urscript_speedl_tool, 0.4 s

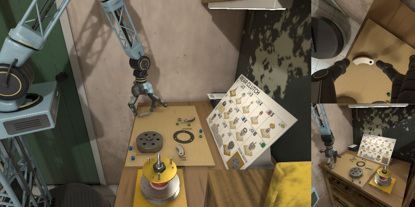R -87 523 932, 1 100 1, 90 -1 43, 76, tips 0 -51 176, 30 124 157, 0 48 178, -30 125 157. Camera 570, -2 46 89, 100 4 0

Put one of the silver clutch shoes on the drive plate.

speedl(in_tool([-0.002, 0.001, 0.026, 0.00, 0.00, 0.00]), a=5)
rq_move(127)
set_thumb([0.000, 0.000, 0.000])
set_index([0.000, 0.000, 0.000])
set_middle([0.000, 0.000, 0.000])
set_ring([0.000, 0.000, 0.000])
